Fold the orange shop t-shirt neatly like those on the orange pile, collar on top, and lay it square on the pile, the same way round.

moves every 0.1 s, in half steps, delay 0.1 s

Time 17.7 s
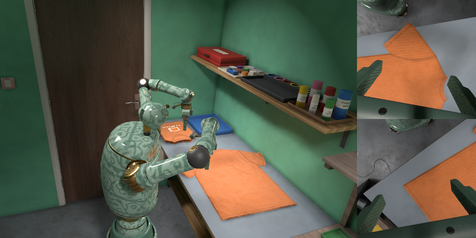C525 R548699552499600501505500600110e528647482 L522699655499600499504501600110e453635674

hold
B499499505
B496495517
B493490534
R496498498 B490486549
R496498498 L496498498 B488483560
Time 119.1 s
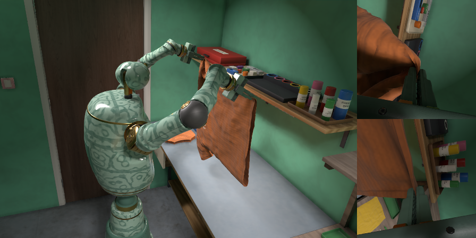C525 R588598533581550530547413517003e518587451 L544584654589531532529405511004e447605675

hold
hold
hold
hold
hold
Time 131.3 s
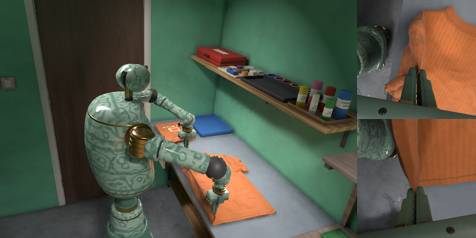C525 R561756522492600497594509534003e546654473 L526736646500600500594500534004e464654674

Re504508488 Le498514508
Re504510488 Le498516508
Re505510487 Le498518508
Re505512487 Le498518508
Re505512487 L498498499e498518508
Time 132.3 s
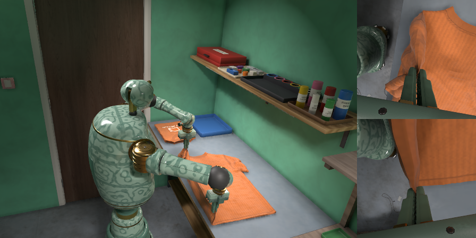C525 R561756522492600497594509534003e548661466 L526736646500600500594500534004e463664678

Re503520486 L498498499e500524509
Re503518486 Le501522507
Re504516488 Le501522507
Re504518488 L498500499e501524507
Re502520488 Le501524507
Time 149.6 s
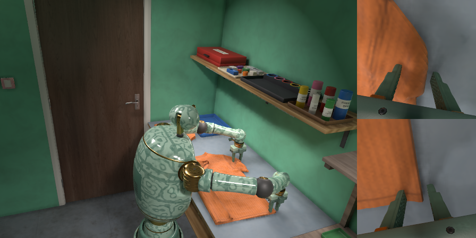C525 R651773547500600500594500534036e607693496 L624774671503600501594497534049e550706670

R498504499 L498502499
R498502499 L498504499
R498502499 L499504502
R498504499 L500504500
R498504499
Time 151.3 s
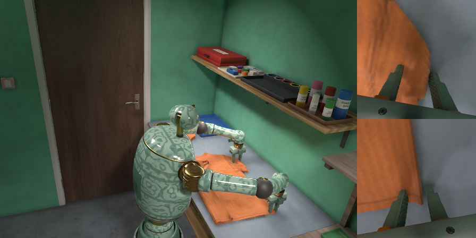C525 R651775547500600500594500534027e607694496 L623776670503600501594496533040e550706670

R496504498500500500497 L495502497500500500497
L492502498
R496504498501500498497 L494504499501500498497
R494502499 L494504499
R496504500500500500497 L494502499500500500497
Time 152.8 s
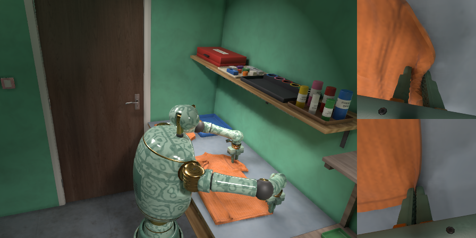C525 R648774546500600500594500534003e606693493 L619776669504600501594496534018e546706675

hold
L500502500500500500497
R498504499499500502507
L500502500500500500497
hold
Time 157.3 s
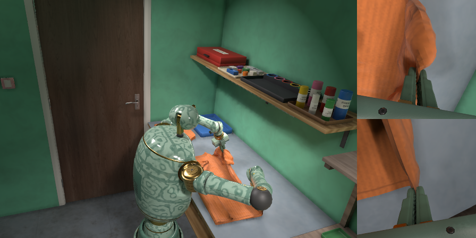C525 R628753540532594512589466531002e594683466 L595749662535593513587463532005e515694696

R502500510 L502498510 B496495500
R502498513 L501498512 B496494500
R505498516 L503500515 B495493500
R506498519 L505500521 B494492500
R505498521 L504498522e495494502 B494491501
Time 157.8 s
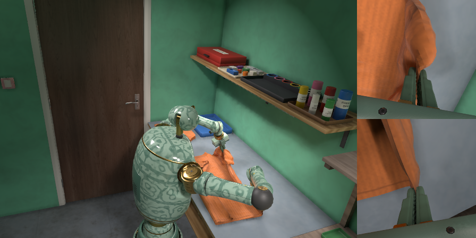C525 R628754540532594512589466531002e595682465 L595749662535593512587463532005e513694692

R504498522 L504498522 B493489501
R505500525 L507498526 B492489500
R505500525 L507498526 B492488500
R506498528 L506498528 B492488500
R509498530 L507500529 B491487500
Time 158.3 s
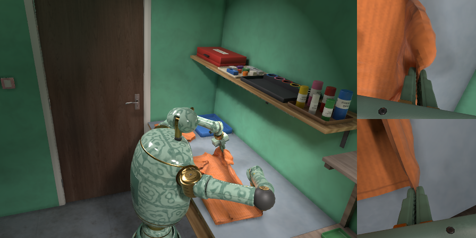C525 R628753540532594512589466531002e597682465 L595749662535593513587463532005e509694686

R509500530 L509498530 B491487500
R506498531 L508498532 B490486501
R506498531 L506498531 B490486501
R506500531 L506498531 B490486500
R509498530 L508498532 B491487500
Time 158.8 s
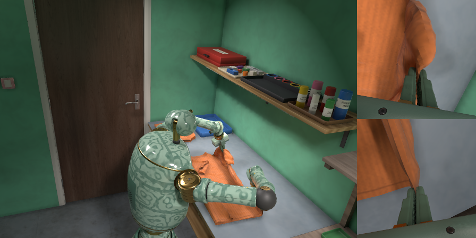C525 R628753540532594512589466531002e598682465 L595749662535593513587463532005e506694677

R509498530 L508500532 B491487500
R506498531 L506500531 B491487500
R506500528 L506498528501500498500 B491488500
R507500526 L507496526 B492488500
R507498526e506494532 L507498526 B492489500
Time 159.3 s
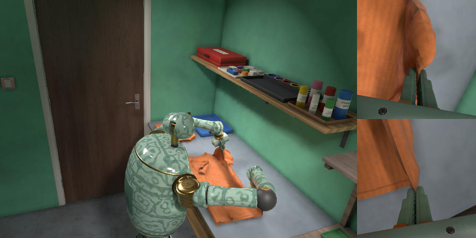C525 R627754540532594512589466531002e598683465 L595749662535593513587462532005e504695669

R506498523 L506500523 B493489501
R503498520 L505498521 B494490501
R504498518 L506498519 B494491500
R505500516 L505500516 B495493500
R503500515 L502498513 B496494500
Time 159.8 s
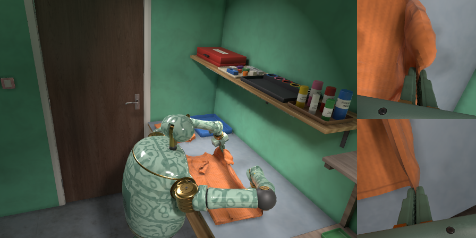C525 R628753539532594512589466531002e597682465 L595749662535593513587462532005e503695663

R502498513 L502498513 B496495500
R502498508 L502498508 B497496500
R500498504 L500498504 B498497500
hold
L499500502
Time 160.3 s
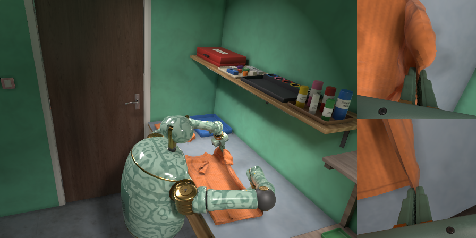C525 R628754540532594512589466532002e597682465 L595749662535593513587462532005e503695661

hold
hold
hold
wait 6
R490500497501500498500 L488498496502500496500
R480500494502500496500 L477500492503500495500
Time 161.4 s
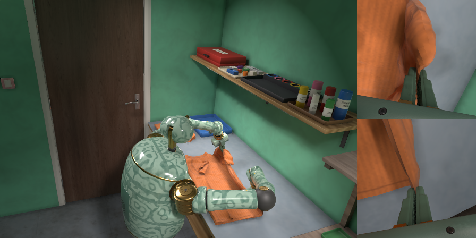C525 R627754539532594512589466531002e597682464 L594749661536592514587461532005e501695661

R472500492500500496500 L468500492502500492500
R472502492500500496500 L468500492502500492500
R472506492502500496500 L467502489502500492500
R471506491503500495500 L465506488504500493500
R469508490501500494500 L464506490505500491500
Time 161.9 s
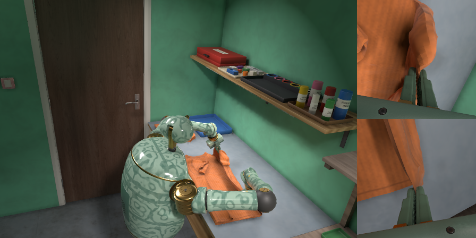C525 R620755537536592514587461531002e597682461 L585750659543589516584454531005e490696663

R468510492501500494500 L464508490504502488500
R471512491501500494500 L464510490504502488500
R471514491503500495500 L466510491503500490500
R472514492503500495500 L467512489503500490500
R474516493 L469516490504500488500
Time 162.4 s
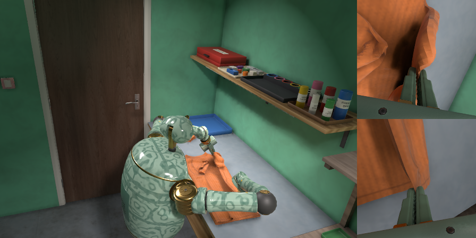C525 R612758535541590515585456530002e597683460 L576753656552584518579445528005e478697664

R477520492500500496500 L471520491506500489500
R477524492501500494500 L474524493505500491500
R479524493 L476526494502500492500
R482524495502500496500 L479528493502500492500
R484526496502500496500 L480530494505500491500
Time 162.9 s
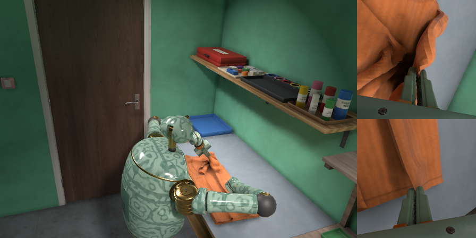C525 R606765534545588516583452530002e597687461 L569759654559578521574438527005e470699664

R487526495502500496500 L482528495505500491500
R488522496 L486526497504500493500
R488518496501500498500 L488524496501500494500
R494510499 L492514498
L496502498
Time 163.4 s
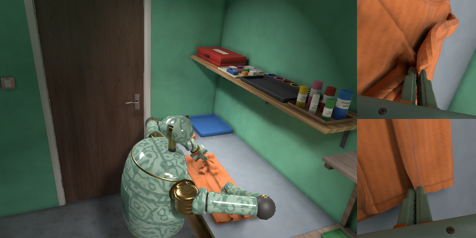C525 R604770533547587517582450529002e597691462 L566766653563574522570433525005e467700663

R498500499
hold
hold
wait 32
R497500496 L498500499
R496500495 L496502498
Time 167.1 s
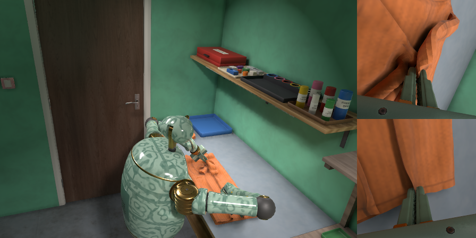C525 R604771533547587517582450529002e597691461 L566766653563574522570433525005e467700663

R492500494 L494502499502500501500
R492500494 L494502499
R492500494499500502500
R492500494499500502511 L495502497500500500510
R488496493 L488500496500500500508
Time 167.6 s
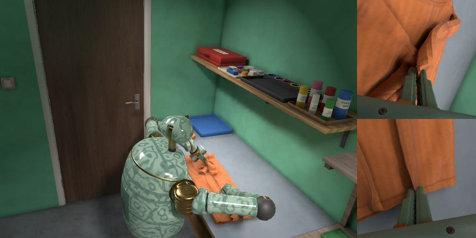C525 R602771531546587517582451529002e597691461 L565767653563574523570433525005e466700663

R485492494500500500513 L485496494500500500519
R488494496
hold
hold
hold
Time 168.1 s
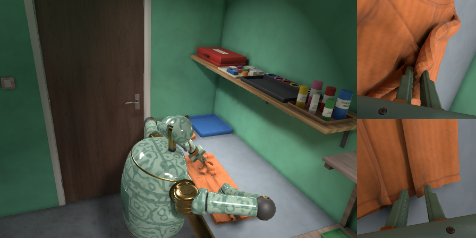C525 R599770530546587517582451529026e597691460 L563767652563575523570433525013e464699663

L498498499
R500498500500500500503
hold
L498498499500500500504
R498492499498500504500 L496492500498500504500
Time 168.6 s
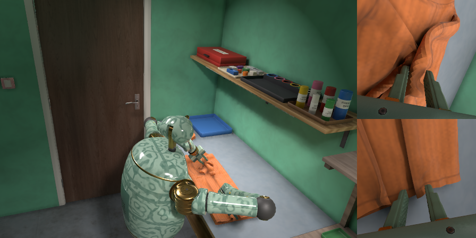C525 R600770530546587517582451529029e597690460 L563766652563575523570433525031e464699663

R496482498495500509500 L494482499496500507500
R495474497495500513500 L491474495496500512500
R493470496493500517503 L488470493495500513500
R493464496491500520500 L486464493493500517500
R493460496492500523500 L485460494492500519500
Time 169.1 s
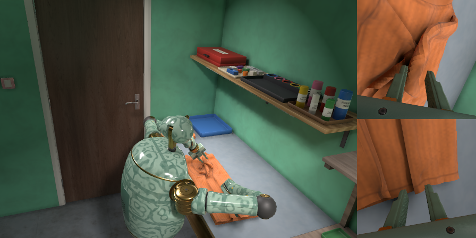C525 R598764530536593512587462531032e596685458 L560761651556581520576441527031e463697663

R495462497493500521500 L485460494492500519500
R492468498492500519500 L486466493494500515500
R494480499496500512500 L491480495497500510500
R497492501
hold
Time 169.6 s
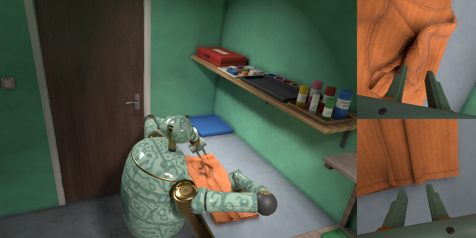C525 R597756529521598508592478533032e596681457 L557753650545588516583453530031e464696663

hold
L506498497497500505503
L513496493496500512506
L518494491494500515500
L520494492493500517504
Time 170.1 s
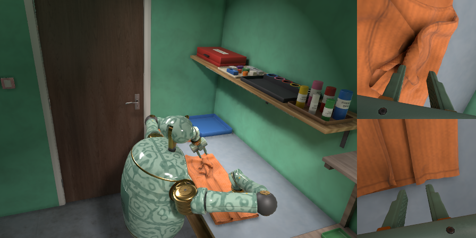C525 R597756529521597508592478533032e596681457 L559752649539591515586458530037e470696664

L522494493492500519500e554496504
L523494492492500519503
L524492493492500519500
L524492490492500519504
L521492491492500519500
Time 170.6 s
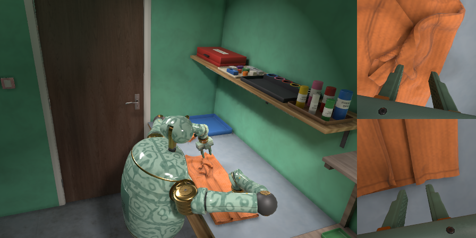C525 R597756529521597508592478533032e596681457 L566751648523597508591476533048e485695664

L521492491492500519500
L517494493494500515500
L514494494496500512500
L508496498
L503498499499500502503
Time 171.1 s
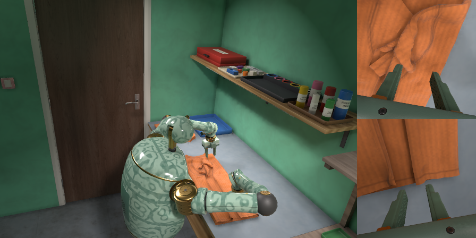C525 R597756529521597508592478533032e596681457 L571749646509600503594491534048e495694663

hold
hold
hold
hold
L501502494500500504500
L504506488498500508497
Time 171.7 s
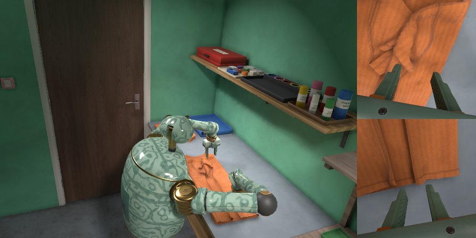C525 R597756529521597508592478533032e596681457 L571749646508600502594492534051e496694662

L507510486496500512500
L508514484495500513500
L507518486495500513500
L506524485494500515497
L505528487494500515500
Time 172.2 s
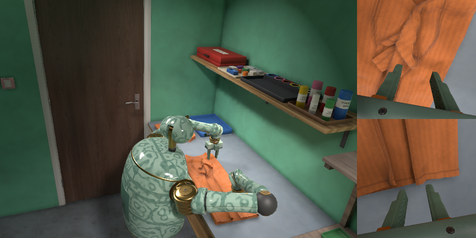C525 R597756529521597508592478533032e596681457 L573754642496600499594504534045e505695660

L504530488494500515497
L500532491495500513500
L499534493497500510500
L500536496499500506500
L499538497
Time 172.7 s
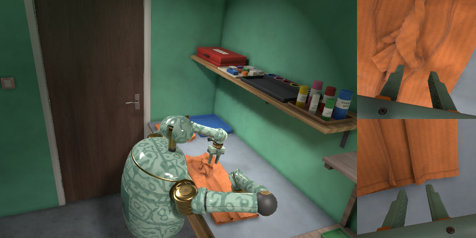C525 R597756529521597508592478533032e596681457 L573763639484599494593517534042e512699657

L498536499
L500532500501500498497
L500518500
hold
hold
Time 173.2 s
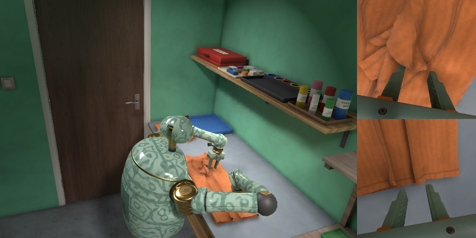C525 R597756529521597508592478533032e596681457 L574770639483598495593517533039e512702656

L498498499500500500497
hold
L500500500500500500497
hold
L498498499500500500497
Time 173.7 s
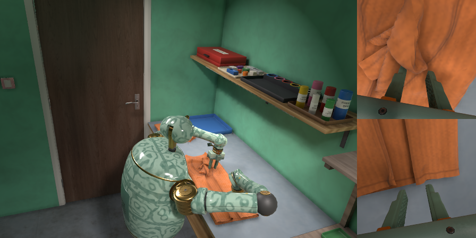C525 R597756529521597508592478533032e596681457 L574771639483598495593517533033e512702656

L498498499
hold
L500500500500500500497
hold
L498498499500500500497
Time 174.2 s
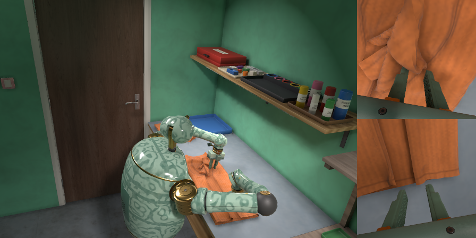C525 R597756529521597508592478533032e596681457 L574771639483598495593517533027e512703656

L498498499
L500498500500500500497
hold
hold
L498498499500500500497
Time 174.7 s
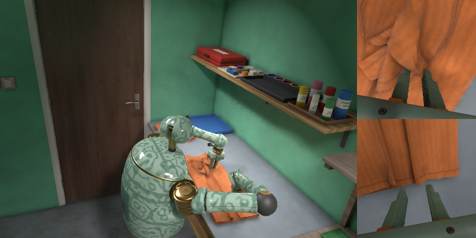C525 R597756529521597508592478533032e596681457 L574770639483598495593518533021e513702656

hold
L498500499500500500497
hold
hold
hold
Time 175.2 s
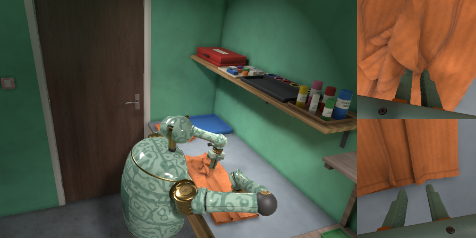C525 R597756529521597508592478533032e596681457 L573770639483598495593518533015e512702656

L500498500501500498497
hold
L498498499500500500497
hold
L500500500500500500497
